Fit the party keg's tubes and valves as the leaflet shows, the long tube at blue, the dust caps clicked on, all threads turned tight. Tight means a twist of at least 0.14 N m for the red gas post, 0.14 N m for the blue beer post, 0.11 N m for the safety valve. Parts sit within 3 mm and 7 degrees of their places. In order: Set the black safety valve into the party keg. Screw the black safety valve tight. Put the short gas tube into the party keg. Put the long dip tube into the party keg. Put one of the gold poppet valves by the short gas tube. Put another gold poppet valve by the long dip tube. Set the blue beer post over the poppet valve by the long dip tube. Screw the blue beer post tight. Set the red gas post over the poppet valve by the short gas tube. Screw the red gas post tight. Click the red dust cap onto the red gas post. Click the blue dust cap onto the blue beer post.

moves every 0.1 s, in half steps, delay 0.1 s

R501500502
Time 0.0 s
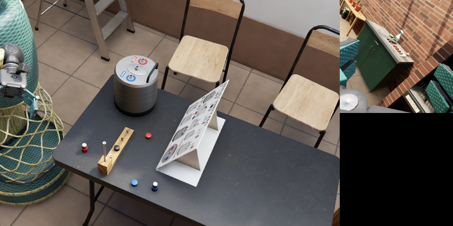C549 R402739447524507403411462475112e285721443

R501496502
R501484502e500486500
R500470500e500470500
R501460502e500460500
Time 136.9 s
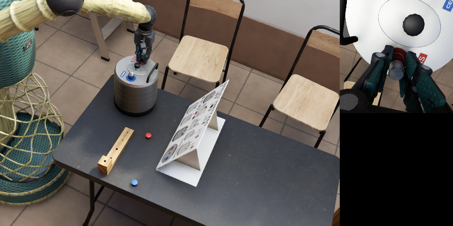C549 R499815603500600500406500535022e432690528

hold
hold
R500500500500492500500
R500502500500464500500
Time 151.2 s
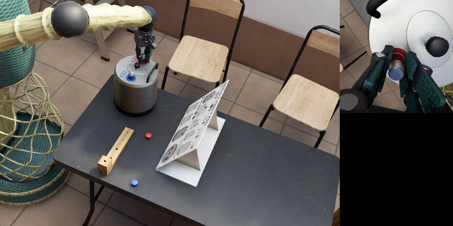C549 R499816603500600501403500477022e437702516

R500502498498584500500
R500502498498562500500
R500502498498528500500
hold
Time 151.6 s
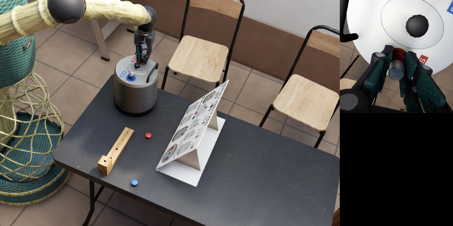C549 R499816603500600501405500531022e434694523

hold
R500500500500500500500
hold
hold
hold
R500500500500500500500
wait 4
R500500500500500500510
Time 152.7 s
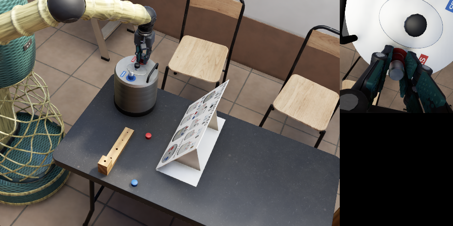C549 R499816603500600501405500532022e434694524

hold
hold
hold
R500500500498482500500
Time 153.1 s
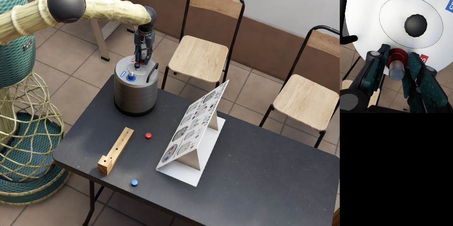C549 R499816603500600501405500533033e434694524

R500500500498452500500
R500502500500426500500
R500502498500408500500
R500500498500398500500
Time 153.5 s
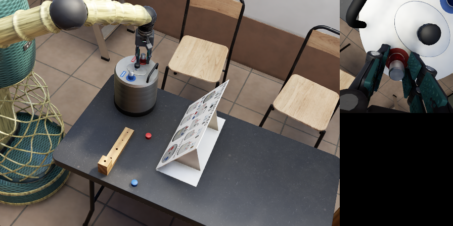C549 R499816603500600500400500491033e436698520

R500500502500396500500
R500500502500398500500
R500500500500398500500
R500500500500396500500
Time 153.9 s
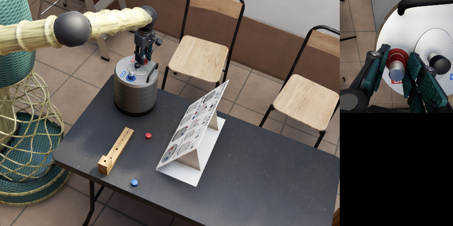C549 R499816603500600500438500422033e439708511

R498500500500398502500
R498500500502396502500
R500500500502396500500
R500500500500396500500
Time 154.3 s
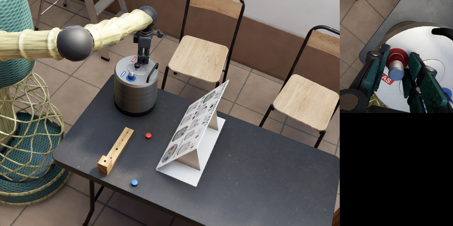C549 R499816603500600500512500401033e441717505

R500500502500396500500
R500500502500396500500
R500500500500396500500
R500500500502398500500
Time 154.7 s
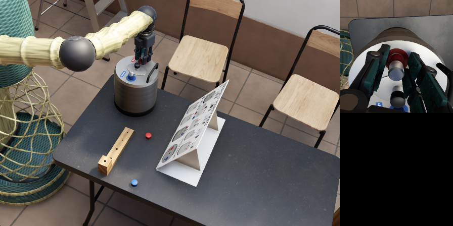C549 R499816603500600500580500440033e443725501

R498500500502396500500
R500502500500396500500
R500500502500396500500
R500500502500398500500
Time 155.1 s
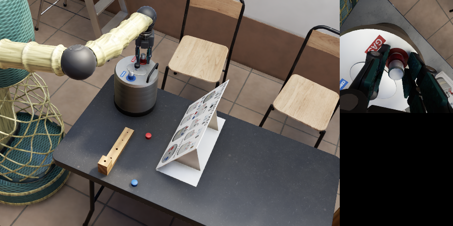C549 R499816603500600500599500515033e444732499

R498500500500400500500
R498500500500402500500
R500500500500402500500
R500500500500402500500
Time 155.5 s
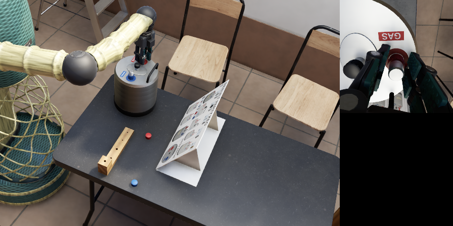C549 R499816603500600500561500580033e445737497

R500500500500400500500
R500500500500404500500
R500500500500414500500
R500500502500434500500
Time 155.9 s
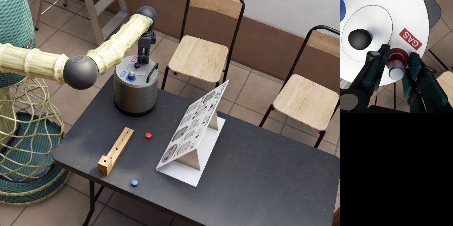C549 R499816603500600500491500600033e446741496

R500500502500464500500
hold
hold
R500500500500500500468
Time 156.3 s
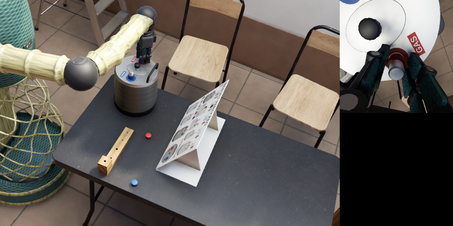C549 R499816603500600500468500595033e446743496

hold
hold
hold
R500500500500510500500
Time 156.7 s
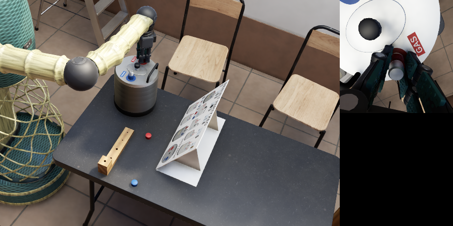C549 R499816603500600500468500595023e446743496

R500500500500538500500
R500500500500568500500
R500500500500588500500e498488502
R500500500500598500500
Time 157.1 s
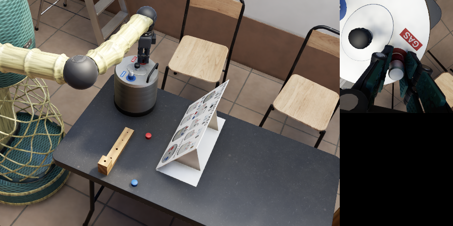C549 R499816603500600500505500600023e446741496

R500500500500600500500
R500500500498600500500
R500500500498602500500
R500500500498600500500e497482505
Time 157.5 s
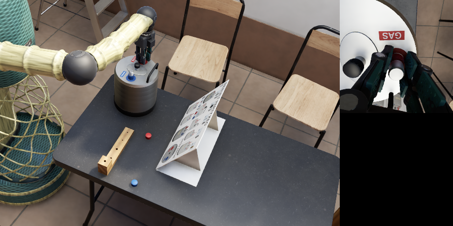C549 R499816603500600500573500568023e445737497

R500500500498600500500
R500500500498600500500
R500500502498602500500
R500500502498602500500
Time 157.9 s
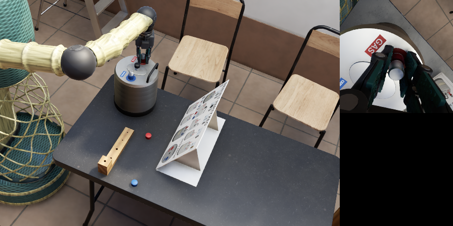C549 R499816602500600500600500497023e444732499

R500500502500600500500
R500500502500600500500
R500500502500602500500
R500500502500600500500
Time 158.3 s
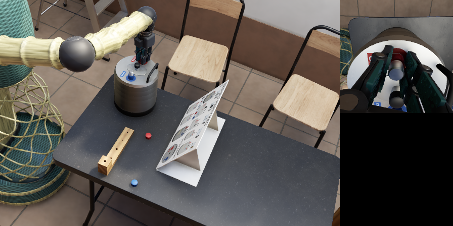C549 R498816603500600500569500427023e443725501

R500500502498600500500
R500500500498600500500e496470517
R500500500500604500500
R502500500500604500500
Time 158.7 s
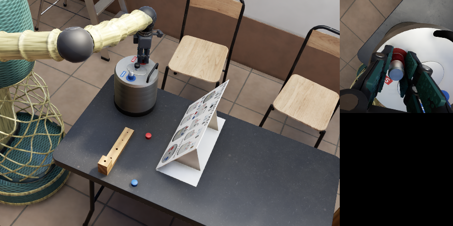C549 R498816603500600500498500400023e442718505

R502500500498606500500
R502500500498606500500
R502500500498606500500
R502500500498608500500
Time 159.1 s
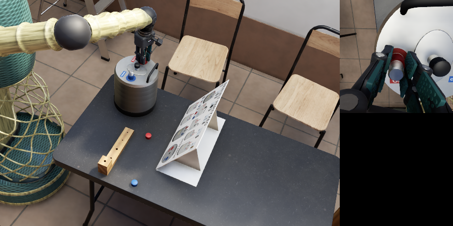C549 R498816603500600501426501433023e440710509

R502500500498600500500
R502500500496586501500
R502500500496564501500
R500500498498532500500
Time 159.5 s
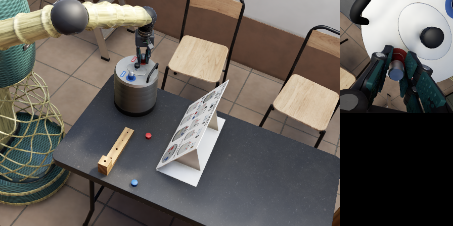C549 R499816603500600500400500497023e437701517

hold
hold
R500500498500500500512
hold
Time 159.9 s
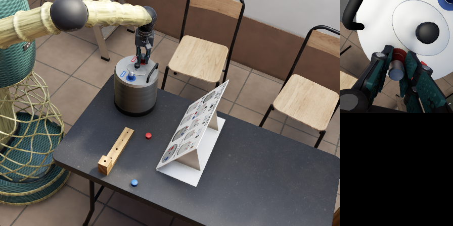C549 R499816603500600500400500504023e436699519

hold
R500500500
hold
hold
hold
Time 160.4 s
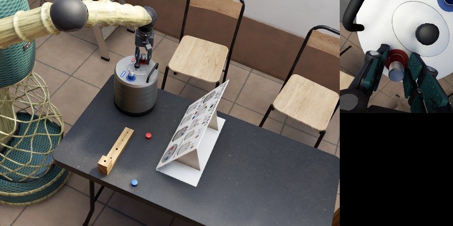C549 R499816603500600500400500505035e436699519

hold
R500500502500476500500
R500500502500450500500
R500500500500432500500
R500500498500424500500
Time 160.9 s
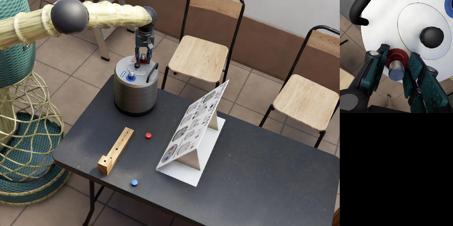C549 R499816603500600500401500486035e437701517

R500500500500430500500
R500494500500442500500
R498466502500466500500
R498436498
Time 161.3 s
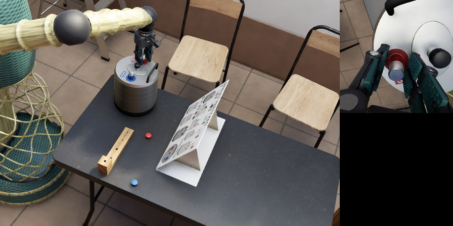C549 R499816603500600500421500438035e439708512

R485418489500498498500
R470420476497496497500
R451440454492490493500
R436466434488482490514
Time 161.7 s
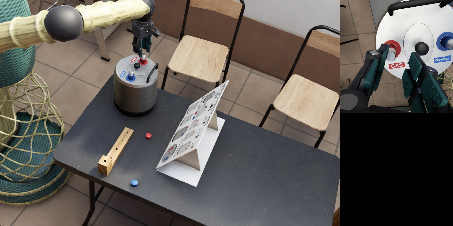C549 R495800600502600499425501433035e433699507

R431490421484478485500
R434508414484476483500
R442522414484474483500
R452532412484474481500e450478450
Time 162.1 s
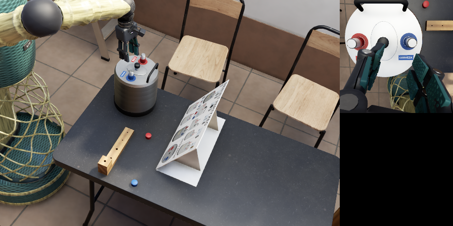C549 R481796583514598490437501422049e419687495

R462544410485474481500e456490448
R472552412487474480500e465496452
R485562415487474478500e478508456
R498570418489474478500
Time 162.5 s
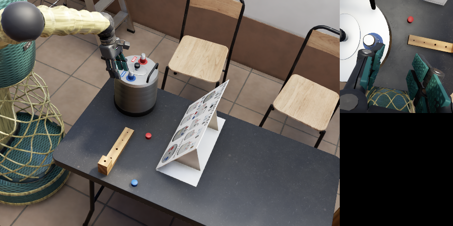C549 R473806563532593484454501411049e409684484

R513574428491474477500
R522580432493474477500
R534582441492474475500
R546584451494474475500
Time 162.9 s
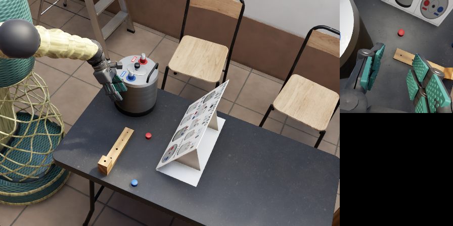C549 R475822546551585486474500404049e409693473

R555582459497476478500
R560582466498480480500
R564584474499488486500
R567582481500494492500
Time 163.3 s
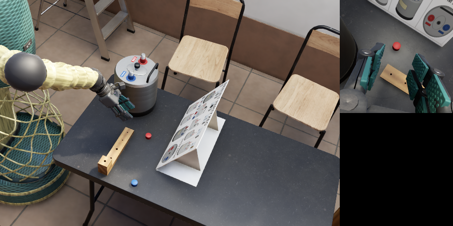C549 R486840537566575495492500400049e414713461

R561568487
R548550494
R528528498500500498500
hold
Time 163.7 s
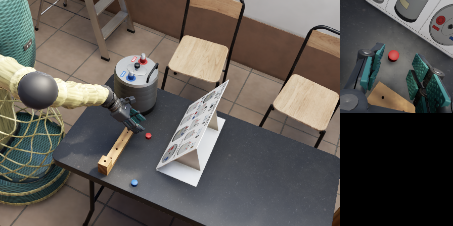C549 R499855534568573497495500400049e420728461

hold
hold
R516516500
R533532501
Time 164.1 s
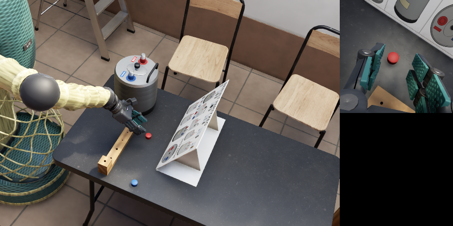C549 R500856534569573497495500400049e421729461

R541542501e527530521
R543544501
R537540500
R529530500
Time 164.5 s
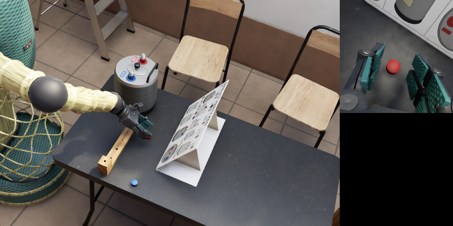C549 R508865534568573496495500400049e426736465

R514516499
hold
hold
R500500500500500500460
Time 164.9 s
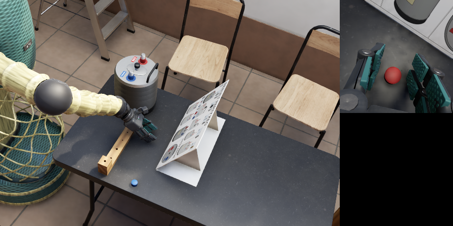C549 R512869534569573496495500400049e428740466

R500500500500500500460
R500500500500500500460
R500498500500500500474
hold
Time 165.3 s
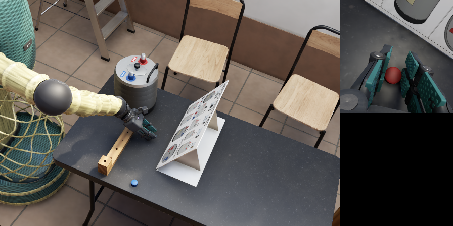C549 R512869534569573497495500400026e428740466

hold
hold
R498468502
R499434504
R493410508500496500500e479418507
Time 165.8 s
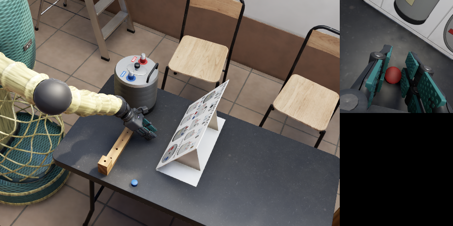C549 R512867534569573497495500400026e428738466

R489402515500492500500e473408508
R488398521498490502500e467408509
R483400526498488502500e464410512
R478402531500488500500e463410516
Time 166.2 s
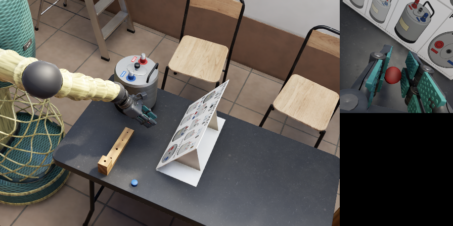C549 R510845537569573500500500400026e421719467

R477404536500488500500e464412520
R477408542500486500500e463414527
R473410547500486502500
R469414554500486502500
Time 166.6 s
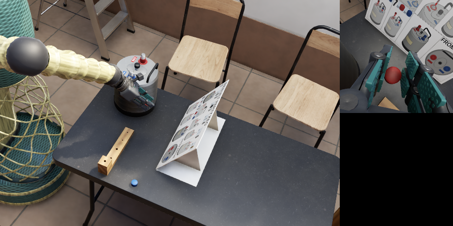C549 R505824544569572507510500400026e413700471

R468418558500486500500
R465424565500486500500
R467432571500488502500
R466442579500488500500
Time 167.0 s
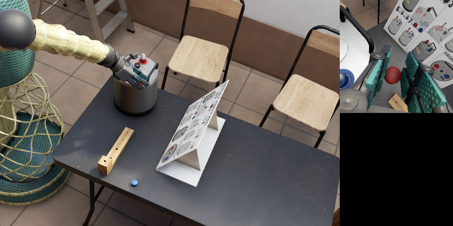C549 R497806557567573514520500402026e404683479

R466450587500486500500e486450556
R469466593500488500500e499460562
R475480600500490500500e514476562
R488498603500492500500e535496564
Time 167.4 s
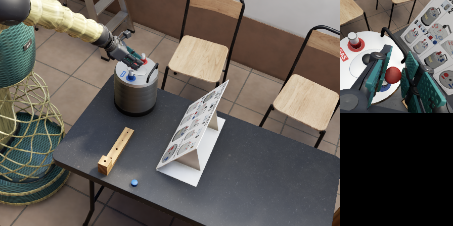C549 R490795576566573520529500404026e402672492

R499512598e547506565
R508518582502498500500e548516559
R513518561
R509510533
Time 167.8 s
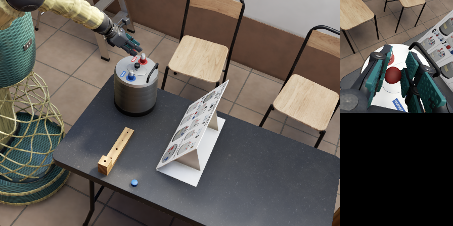C549 R489796597565573522532500405026e410672507

hold
hold
hold
hold
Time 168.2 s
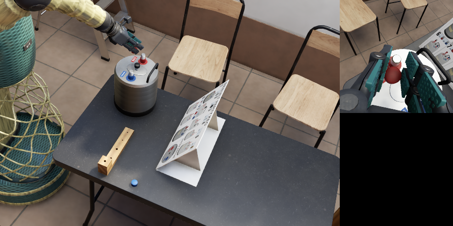C549 R490798601565572523533500405026e413674510

hold
hold
R500502498
hold
